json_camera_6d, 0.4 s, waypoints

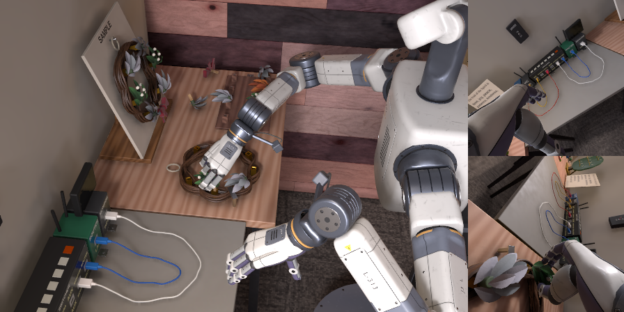R -65 63 1550, -47 51 72, -38 62 -69, 36, tips 10 23 123, 22 74 125, 5 74 125, -11 43 56, -22 42 51. L 59 216 1053, -1 75 66, 99 9 -8, 96, tips 15 12 123, 21 -106 124, 4 -106 125, -13 -107 122, -28 -104 102. Base. Camera 1141, 1 -75 -66
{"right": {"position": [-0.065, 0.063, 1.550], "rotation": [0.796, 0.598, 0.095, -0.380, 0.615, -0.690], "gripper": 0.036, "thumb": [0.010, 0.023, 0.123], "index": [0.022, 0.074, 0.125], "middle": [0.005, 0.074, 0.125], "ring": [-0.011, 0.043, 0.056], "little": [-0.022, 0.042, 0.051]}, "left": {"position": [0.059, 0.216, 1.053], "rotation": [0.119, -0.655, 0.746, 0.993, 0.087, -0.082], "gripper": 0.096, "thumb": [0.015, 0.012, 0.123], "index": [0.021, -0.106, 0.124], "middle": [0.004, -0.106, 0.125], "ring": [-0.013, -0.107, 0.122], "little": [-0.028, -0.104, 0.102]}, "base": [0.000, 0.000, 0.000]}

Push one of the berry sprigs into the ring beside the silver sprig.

{"right": {"position": [-0.060, 0.078, 1.564], "rotation": [0.802, 0.591, 0.082, -0.388, 0.621, -0.681], "gripper": 0.022, "thumb": [0.018, 0.057, 0.111], "index": [0.021, 0.057, 0.121], "middle": [0.005, 0.056, 0.119], "ring": [-0.011, 0.043, 0.055], "little": [-0.021, 0.042, 0.051]}, "left": {"position": [0.058, 0.215, 1.053], "rotation": [0.119, -0.655, 0.746, 0.993, 0.087, -0.082], "gripper": 0.096, "thumb": [0.015, 0.012, 0.123], "index": [0.021, -0.106, 0.124], "middle": [0.004, -0.106, 0.125], "ring": [-0.013, -0.107, 0.122], "little": [-0.028, -0.104, 0.102]}, "base": [0.000, 0.000, 0.000]}
